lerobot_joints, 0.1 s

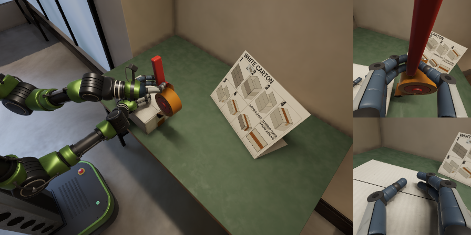R joints -6 0 91 63 -50 13, 654 -68 120, 96 21 -19, 26 -92 30, 21, tips 0 -20 145, 12 18 147, -12 18 146. L joints -48 25 91 -17 -36 129, 646 -225 321, 94 3 -35, 11 -97 21, 16, tips 0 17 145, 12 -16 146, -12 -17 146. Torso joints 629. Base. Camera 358 -689 855, 36 46 -81, 78 -62 0
{"right_j1.pos": -6.4, "right_j2.pos": -0.1, "right_j3.pos": 91.2, "right_j4.pos": 62.8, "right_j5.pos": -50.1, "right_j6.pos": 12.6, "right_grip.pos": 16, "right_thumb_x.pos": 0.0, "right_thumb_y.pos": -19.7, "right_thumb_z.pos": 145.4, "right_index_x.pos": 11.5, "right_index_y.pos": 17.9, "right_index_z.pos": 146.6, "right_middle_x.pos": -11.5, "right_middle_y.pos": 18.0, "right_middle_z.pos": 146.3, "left_j1.pos": -47.6, "left_j2.pos": 25.1, "left_j3.pos": 91.4, "left_j4.pos": -17.4, "left_j5.pos": -35.6, "left_j6.pos": 128.6, "left_grip.pos": 13, "left_thumb_x.pos": 0.0, "left_thumb_y.pos": 17.0, "left_thumb_z.pos": 144.6, "left_index_x.pos": 11.5, "left_index_y.pos": -15.5, "left_index_z.pos": 145.8, "left_middle_x.pos": -11.5, "left_middle_y.pos": -16.8, "left_middle_z.pos": 146.0, "t1.pos": 628.9, "forward.pos": 0.0, "left.pos": 0.0, "turn_left.pos": 0.0}

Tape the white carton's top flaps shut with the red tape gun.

{"right_j1.pos": -6.6, "right_j2.pos": 0.0, "right_j3.pos": 90.1, "right_j4.pos": 62.7, "right_j5.pos": -49.3, "right_j6.pos": 11.6, "right_grip.pos": 18, "right_thumb_x.pos": 0.0, "right_thumb_y.pos": -21.9, "right_thumb_z.pos": 146.3, "right_index_x.pos": 11.5, "right_index_y.pos": 18.4, "right_index_z.pos": 146.6, "right_middle_x.pos": -11.5, "right_middle_y.pos": 18.4, "right_middle_z.pos": 146.8, "left_j1.pos": -46.8, "left_j2.pos": 21.1, "left_j3.pos": 87.6, "left_j4.pos": -20.9, "left_j5.pos": -26.2, "left_j6.pos": 134.6, "left_grip.pos": 1, "left_thumb_x.pos": 0.0, "left_thumb_y.pos": -5.0, "left_thumb_z.pos": 134.1, "left_index_x.pos": 11.5, "left_index_y.pos": 0.9, "left_index_z.pos": 139.3, "left_middle_x.pos": -11.5, "left_middle_y.pos": 1.4, "left_middle_z.pos": 138.2, "t1.pos": 628.6, "forward.pos": 0.1, "left.pos": -0.1, "turn_left.pos": 0.0}
